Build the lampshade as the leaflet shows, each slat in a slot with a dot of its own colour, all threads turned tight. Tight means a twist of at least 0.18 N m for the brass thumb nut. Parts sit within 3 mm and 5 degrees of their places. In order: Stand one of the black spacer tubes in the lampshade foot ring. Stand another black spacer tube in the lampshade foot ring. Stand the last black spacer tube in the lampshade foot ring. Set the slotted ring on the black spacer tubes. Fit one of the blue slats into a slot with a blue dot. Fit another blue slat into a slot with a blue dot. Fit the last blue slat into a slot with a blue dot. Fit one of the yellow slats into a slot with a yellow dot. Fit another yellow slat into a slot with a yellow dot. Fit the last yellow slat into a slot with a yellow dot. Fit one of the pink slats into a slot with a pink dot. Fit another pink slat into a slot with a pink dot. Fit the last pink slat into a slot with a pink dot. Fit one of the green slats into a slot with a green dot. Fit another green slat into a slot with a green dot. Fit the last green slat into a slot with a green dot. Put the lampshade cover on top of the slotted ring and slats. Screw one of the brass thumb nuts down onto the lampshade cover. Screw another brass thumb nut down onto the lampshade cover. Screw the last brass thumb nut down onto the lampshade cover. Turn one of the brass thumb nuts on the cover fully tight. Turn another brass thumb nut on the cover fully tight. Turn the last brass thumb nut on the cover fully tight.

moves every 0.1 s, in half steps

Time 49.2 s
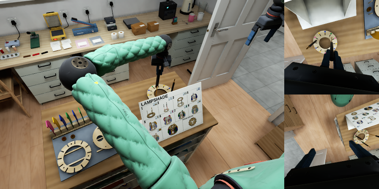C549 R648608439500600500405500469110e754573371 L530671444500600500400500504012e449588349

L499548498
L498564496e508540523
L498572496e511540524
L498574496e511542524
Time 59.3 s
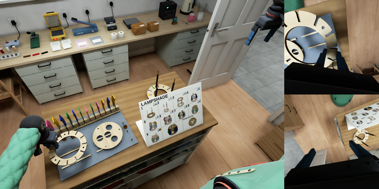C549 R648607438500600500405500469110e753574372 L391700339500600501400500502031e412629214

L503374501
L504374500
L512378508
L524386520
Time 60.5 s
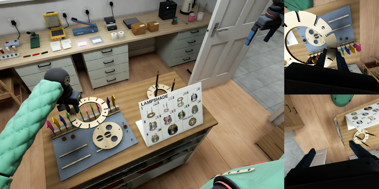C549 R647608438500600500405500469110e753574372 L423663369500600500400500504031e406617243

L592498581502502499500e498468609
L592500579500502500500e502464614
L592498581500502500500e506464614
L592498581e511468614
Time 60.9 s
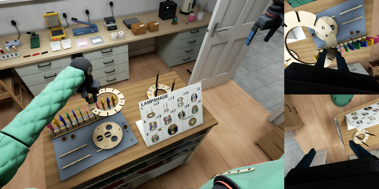C549 R647607438500600500405500469110e753573372 L441664386500600500400500505031e406610264

L590500580502502499500
L591498582
L592500581500502500500
L593498583500502500500e534476625
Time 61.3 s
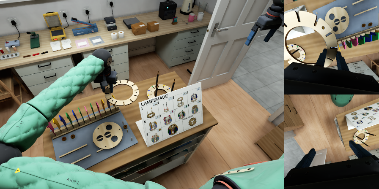C549 R648608438500600500405500469110e754574372 L460664403500600500400500506031e409606286

L591500582e539478623
L590498580502502499500e545482620
L592498581e549490621
L590498580502502499500e555490618
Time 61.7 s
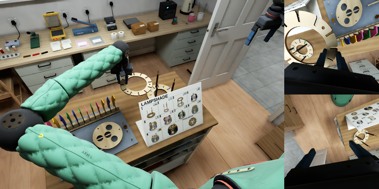C549 R648608439500600500405500469110e754574371 L478665420500600500400500508031e418601309

L588500581e557496615
L587500579500502500500e564498614
L588500581e569500611
L587498579502502499500e574500607
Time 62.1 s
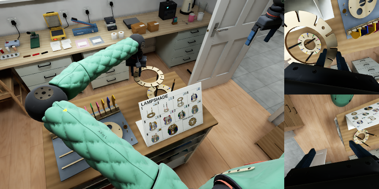C549 R648608439500600500405500469110e754574371 L497666437500600499400500509031e430599330

L587498579502502499500e576506602
L590500580e582510601
L586506577502502499500e584514596
L583516574e587518594
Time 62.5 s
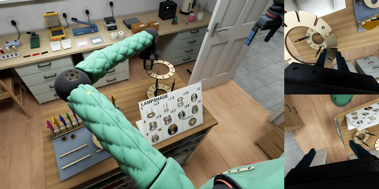C549 R648608439500600500405500469110e754574371 L515666454500600499400500510031e445599349

L557552551e567536573
L527586525e540554548
L504594505502502499500e521556530
L499580498
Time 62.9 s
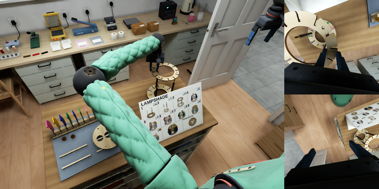C549 R648608439500600500405500469110e753573371 L524681462500600499401500511031e452606358

L497556495
L497536495
L499510498
hold
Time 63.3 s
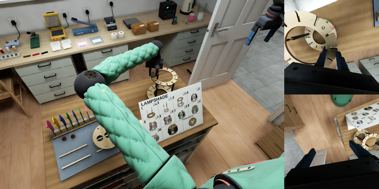C549 R648608439500600500405500469110e754574371 L524690462500600500401500511031e452611359

hold
hold
hold
hold
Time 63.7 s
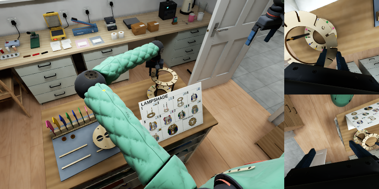C549 R648608439500600500405500469110e754573371 L524690462500600500401500511031e452611359

hold
L496498495
hold
L496498495
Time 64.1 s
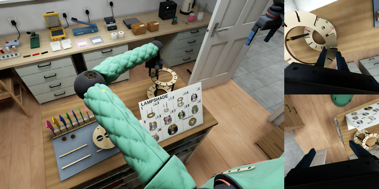C549 R648608439500600500405500469110e754573371 L523690462500600500401500511031e452611358

hold
L498496496
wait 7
L501496497
hold
hold
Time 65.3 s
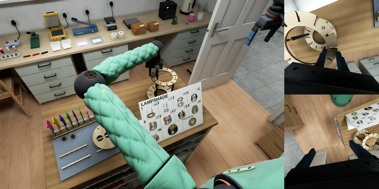C549 R648608439500600500405500469110e754573371 L523690462500600500401500511031e452611358

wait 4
L498504496500498500500
L496510495
L496514495
L498512496
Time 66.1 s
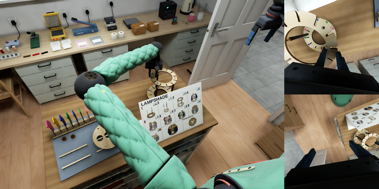C549 R648608439500600500405500469110e754573371 L523692462500600500401500510031e452612358

L498510496
L499510498
L499514498
L499518498502500499500e512518512
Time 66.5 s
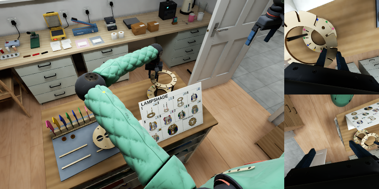C549 R648608439500600500405500469110e754573371 L523695462500600500401500510031e452614359

L498520496e512516512
L498520496
L498518496
L498516496
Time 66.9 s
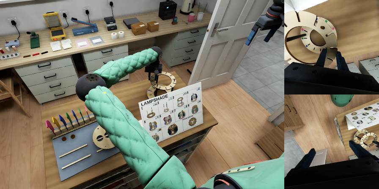C549 R648608439500600500405500469110e754574371 L523700462500600500401500510031e452616359

hold
hold
hold
hold
L499498498500500500512
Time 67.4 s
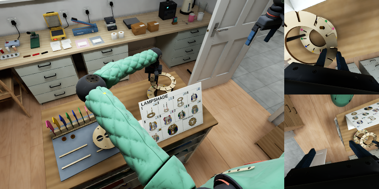C549 R648608439500600500405500469110e754574371 L523701462500600500401500510031e452616359

hold
hold
hold
hold
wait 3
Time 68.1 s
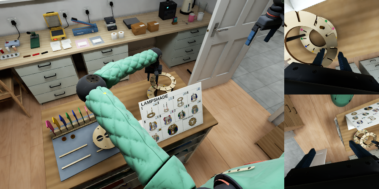C549 R648608439500600500405500469110e754574371 L523702462500600500401500510043e452617359

L498476496
L496452495
L486424489500498500500e497472495
L468414479500496500496e489462485
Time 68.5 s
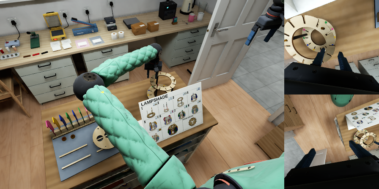C549 R648608439500600500405500469110e754574371 L521691461500600500400500509043e451613358

L438428465500486500500e465470463
L409456447500478500493e446490446
L393482439500474500500e440500437
L387494437499474498500e440506433
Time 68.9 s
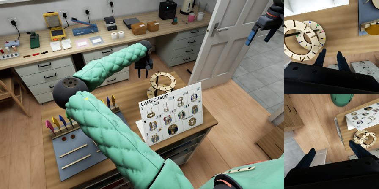C549 R648608438500600500405500469110e754573371 L503684450500600501400500494036e439607344

L390498438499474498500e444506431
L392498438498474501495e448506431
L392498438498474501500e453506431
L392498438498476501497e453512427
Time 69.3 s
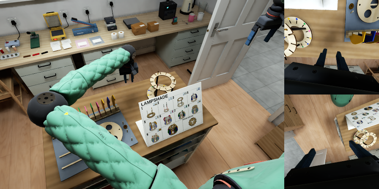C549 R648608439500600500405500469110e754574371 L480684438500600500403500476028e426607327

L389496437500476500500e458510427
L387498436500474500497e460514428
L387502437500472500500e465512428
L398508441500474500500e471514438
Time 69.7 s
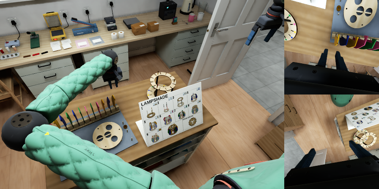C549 R648608438500600500405500469110e754574371 L458684426501600500409501458025e416608309

L419522454498482501500e482520460
L445534466498488501500e489520476
L475534483
L490524493
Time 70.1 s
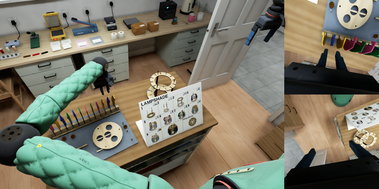C549 R648608438500600500405500469110e754574371 L448691420500600500412500452025e413611300

L499510498
L501502497
hold
hold
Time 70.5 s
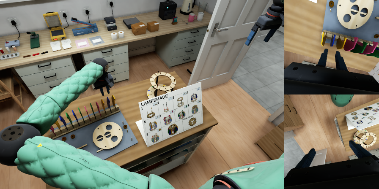C549 R648608438500600500405500469110e754574371 L448692420500600500412500452025e413612300

hold
hold
L502498499
hold
hold
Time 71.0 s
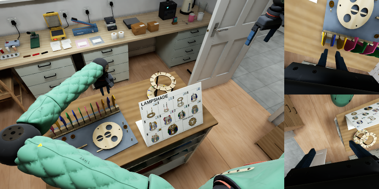C549 R648608439500600500405500469110e754574371 L448692420500600500412500452025e413612300

hold
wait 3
L502512499
L502528499503500501495
L501544497
